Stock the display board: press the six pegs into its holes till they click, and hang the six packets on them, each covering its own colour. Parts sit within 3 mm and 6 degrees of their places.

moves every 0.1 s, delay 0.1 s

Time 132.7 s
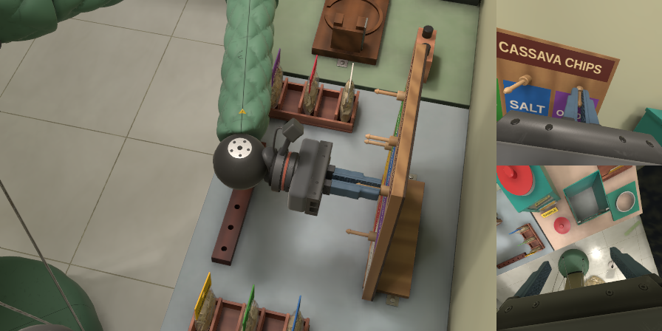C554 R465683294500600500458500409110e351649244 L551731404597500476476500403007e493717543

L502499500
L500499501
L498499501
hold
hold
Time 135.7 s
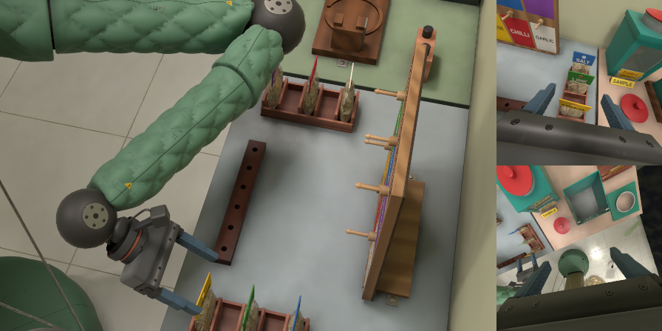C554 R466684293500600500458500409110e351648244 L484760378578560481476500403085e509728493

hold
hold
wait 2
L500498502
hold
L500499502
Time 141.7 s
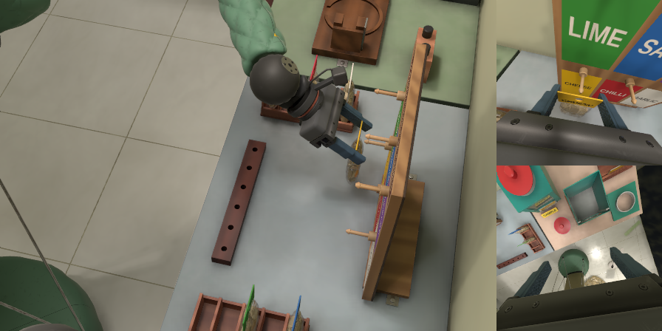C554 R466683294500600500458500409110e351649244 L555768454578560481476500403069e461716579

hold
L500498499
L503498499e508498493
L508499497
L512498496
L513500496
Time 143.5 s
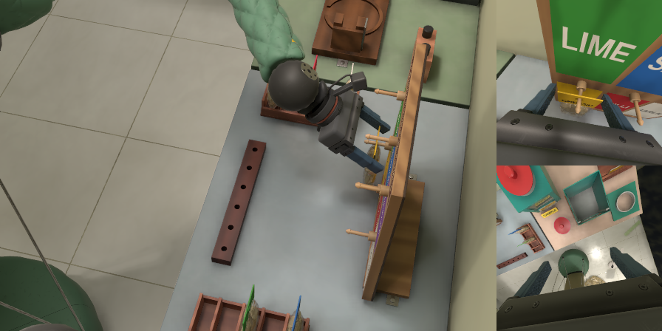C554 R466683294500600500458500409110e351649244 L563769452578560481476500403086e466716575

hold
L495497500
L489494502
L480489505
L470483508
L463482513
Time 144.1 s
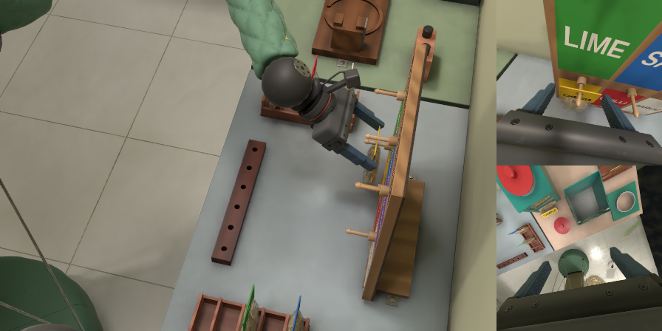C554 R466684294500600500458500409110e351649244 L557766454578560481476500403086e461715579

L462485521
L466490531
L468494541
L469498545
L469498547
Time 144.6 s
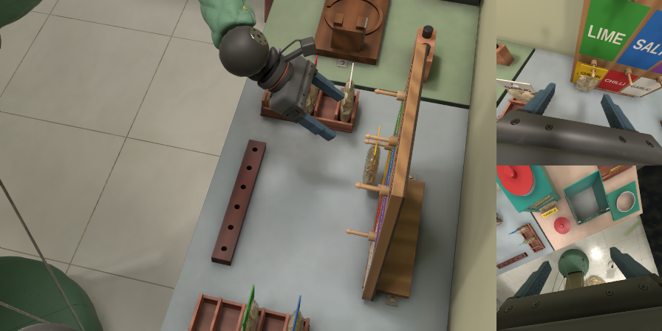C554 R466683294500600500458500409110e351649244 L538761470578560481476500403086e437710594

L469497548e441491526
L469498548500501501500e438492521
L470498546e438490518
L471498546e438489514
L475497539
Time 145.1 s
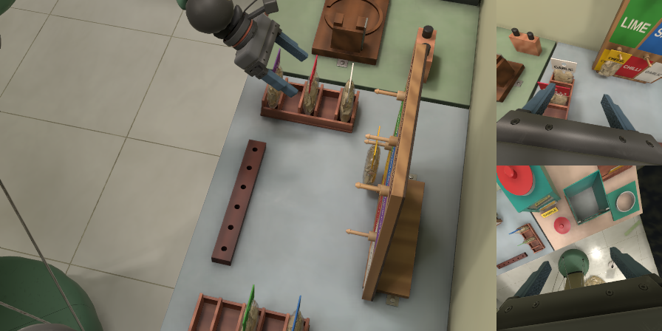C554 R466683294500600500458500409110e351649244 L522760496577560480476500403086e400704606

L482498527
L490498516
L496499506
hold
hold
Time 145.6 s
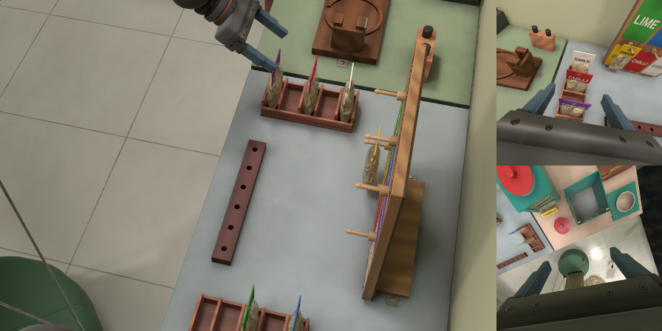C554 R466684294500600500458500409110e352649244 L516760506577560480475500403086e389701607

hold
L499501499
L501506499
L502513499
L503518499500501500500
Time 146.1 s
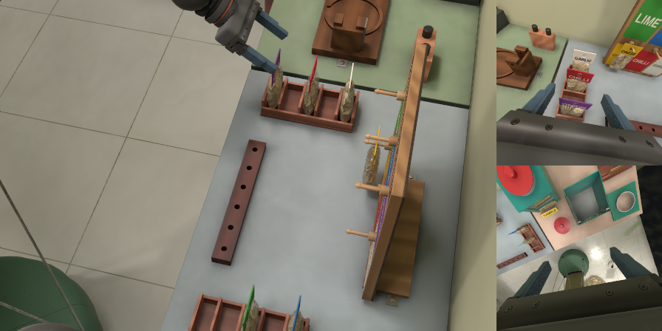C554 R466683294500600500458500409110e351649244 L516763506577560481476500403086e391701607

L502519499
L500518500
L499513500
L499507499
hold
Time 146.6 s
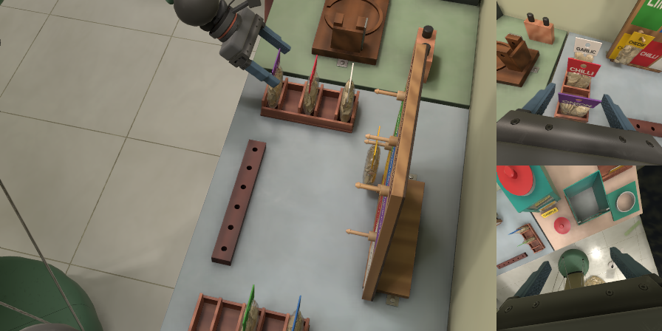C554 R466683294500600500458500409110e351649244 L517772506577560480475500403086e394703607

L499499500
L499498500500500500482
hold
hold
hold
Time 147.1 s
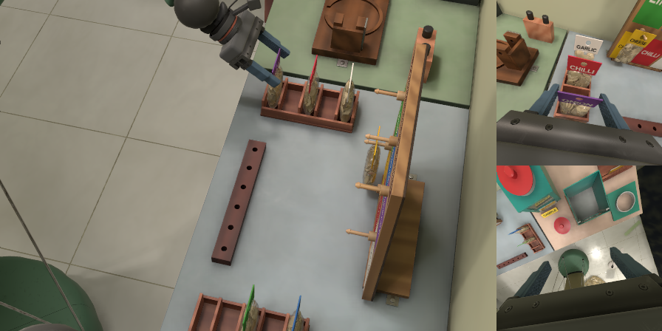C554 R466683294500600500458500409110e351649244 L517773506577560480475500403069e394703607

hold
L499493500
L498487500e501502499
L498477500e496500501
L499468498
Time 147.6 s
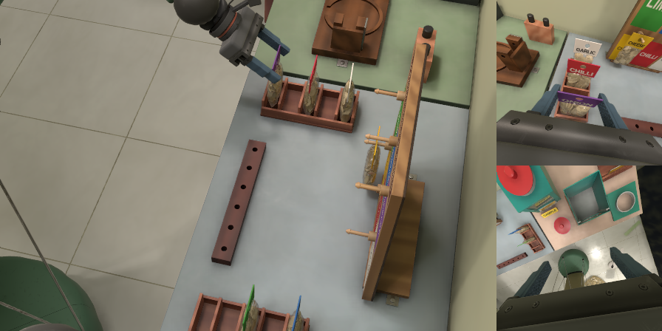C554 R466683294500600500458500409110e351649244 L517768506577560480475500403069e392702607

L499465493
L501466485
L503472472
L505479459500499499500
L506483451
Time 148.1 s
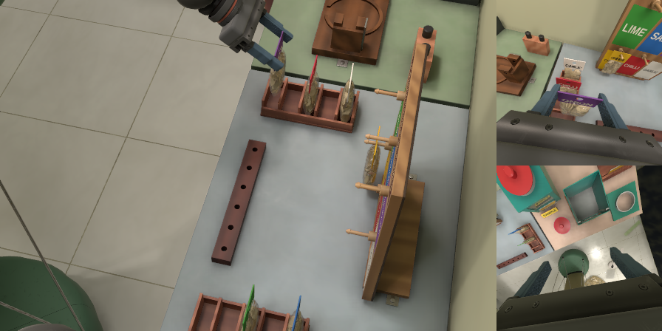C554 R466683294500600500458500409110e351649244 L519752494577560480475500403069e402703606

L506485447
L507486445
L508486445
L510486446
L511487447
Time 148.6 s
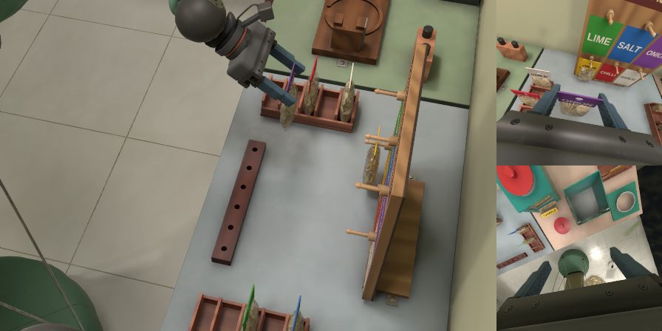C554 R466684294500600500458500409110e351649244 L524746465578560481476500403069e437709594

L511487447e568508461
L511486446e565505456
L511486446e561503454
L511487447e557504450
L511486448e552502449
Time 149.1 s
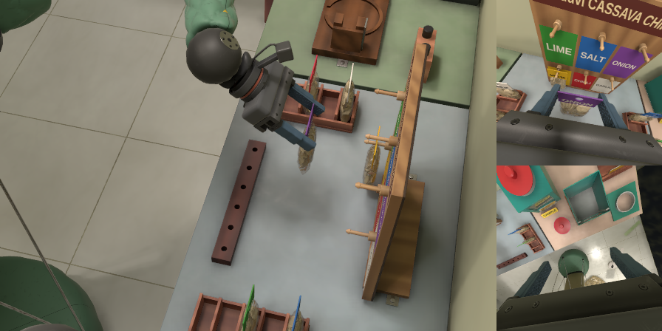C554 R466684294500600500458500409110e351649244 L530740439578560481476500403069e464711576

L511486447e549501447
L512487448e544500448
L513488453
L514490461
L514492474
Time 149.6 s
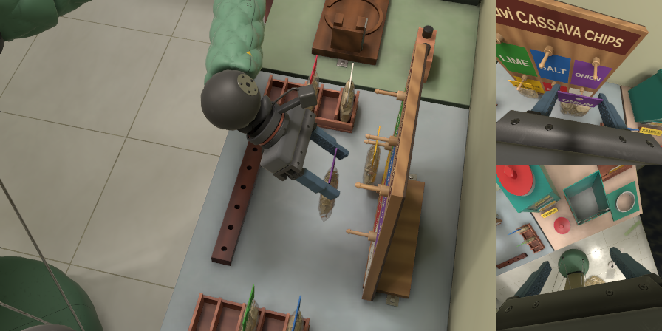C554 R466684294500600500458500409110e351649244 L539734410577560481476500403069e491711546

L511495487
L507497496
L503498499
hold
hold
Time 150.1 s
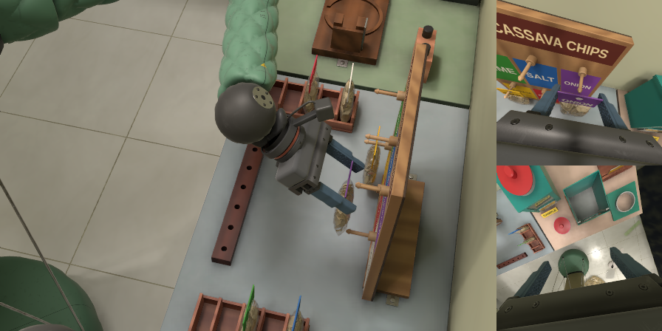C554 R466683294500600500458500409110e351649244 L543733406578560481476500403069e493711542

hold
hold
L499499501
L499499502
hold
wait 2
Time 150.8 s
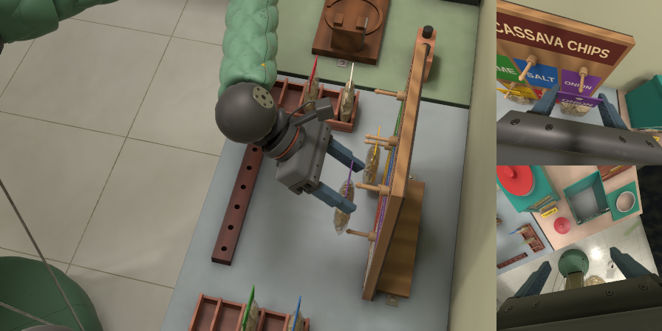C554 R466684294500600500458500409110e351649244 L543733406578560480476500403069e493711542

L501498499
L503498499
L507499498
L511499497
L513499496e505500491
L513500497e504499493
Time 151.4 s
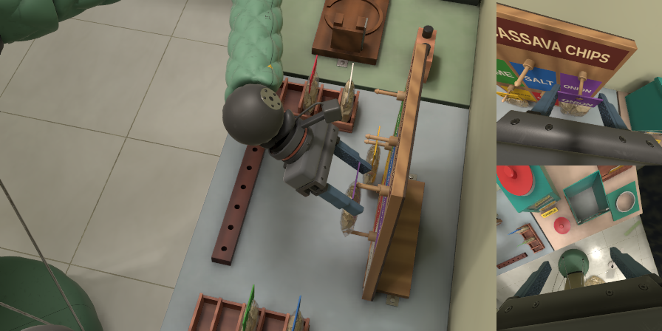C554 R466684294500600500458500409110e351649244 L547733405578560481476500403069e494711541

L509500498
L504500499499499499500
hold
L499498500500500500500
hold
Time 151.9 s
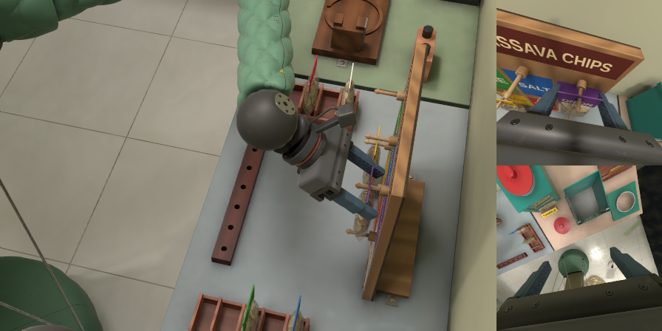C554 R466684294500600500458500409110e351648244 L551734404578559481476500403069e495711540

hold
L499499500500500500517
hold
hold
hold
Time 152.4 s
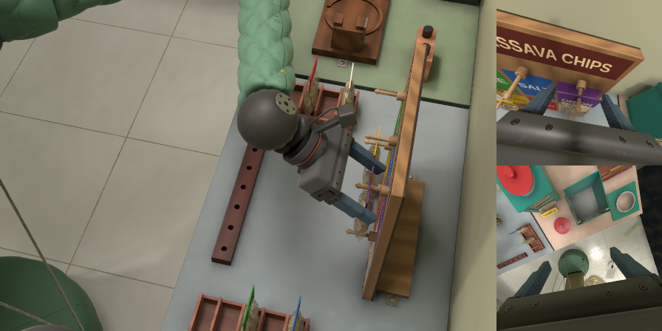C554 R466684294500600500458500409110e351648244 L551734404578560481476500403086e495711540

L498498501
L494498502
L488498503
L479499505
L470500505
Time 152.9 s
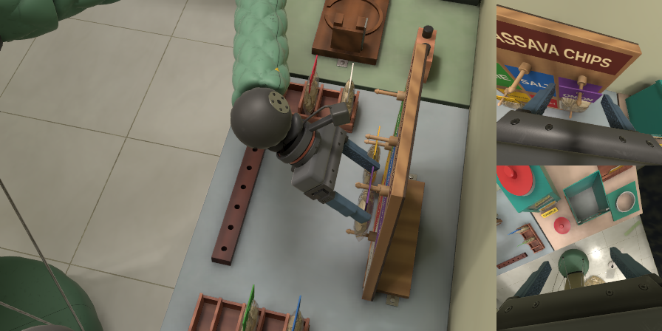C554 R466684294500600500458500409110e351648244 L546734405578560481476500403086e494712541

L463504500e501503498
Re507501501 L461509492e506504489
L461516481e513508476
L463523471e518515465
Re506500501 L465523465e520515457
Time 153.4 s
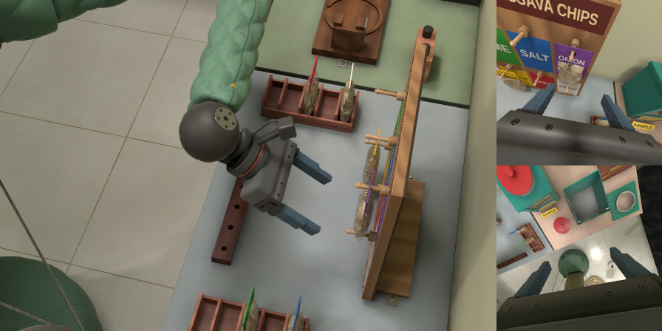C554 R466683294500600500458500409110e351647244 L526741399578560481476500403086e498715534

L465527464e520518452
L465526465e518521450
L465524465e516519449
L469522469e513517455
L473520472e509518457
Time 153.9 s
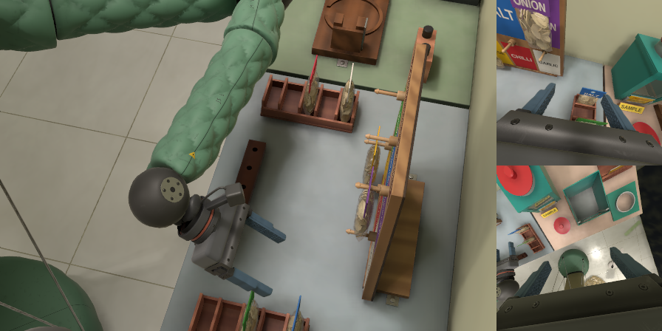C554 R466684294500600500458500409110e351648244 L508755380578560481476500403086e507724509

L482514481e505514470
L488508489e503508482
L494503496
hold
hold
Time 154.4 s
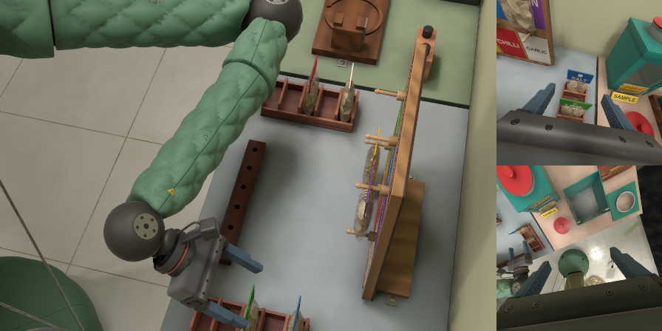C554 R466684294500600500458500409110e351648244 L502760373578560481476500403086e508727499

hold
hold
hold
L500499502
hold
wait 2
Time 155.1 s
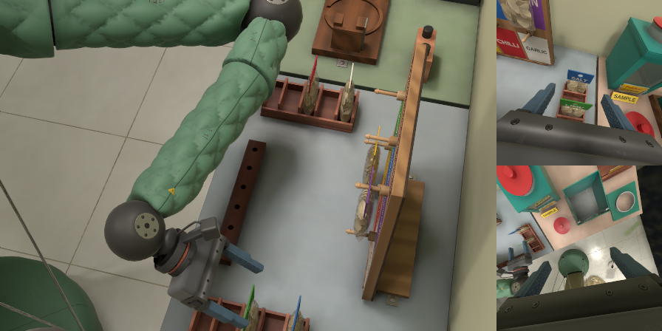C554 R466684293500600500458500409110e351648244 L503760374578560481476500403086e508727500

L501502501
L502507500
L503513500500500501500
L503518500
L503520500
L501519500e498510499
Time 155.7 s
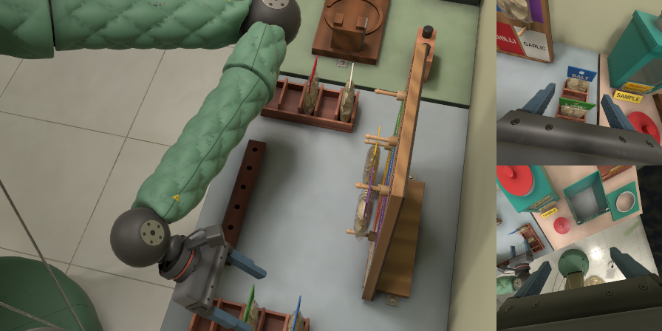C554 R466684293500600500458500409110e351648244 L504767373577560481476500403086e507732500

L499513501e499506500
L499507501e499505500
L500503501e499504499
L500500501e500501500
hold
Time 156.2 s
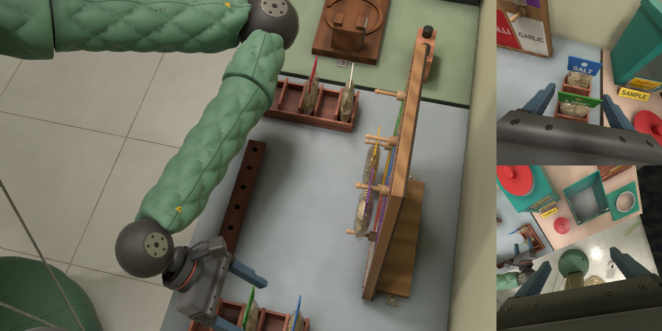C554 R466684293500600500458500409110e351648244 L504773373577560481476500403086e507734500

L499498501500500500482
hold
hold
hold
L500498501
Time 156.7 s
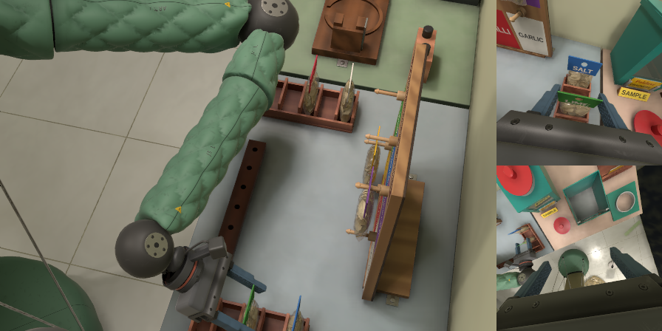C554 R466684293500600500458500409110e351648244 L504773373577560481476500403069e507734500

L500492501
L499484502
L499473502
L500465502e503483499
L503464509e501481507
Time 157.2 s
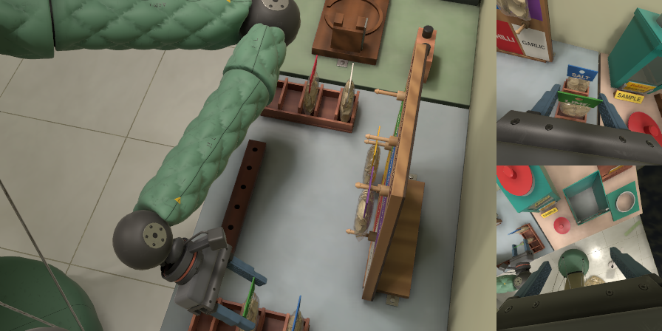C554 R466684294500600500458500409110e351648244 L504762373577561481476500403069e508729500

L509467518e498482522
L517475532e492485540
L522481542500500499500e486488551
L525486548e481490558
L526486549e477491557
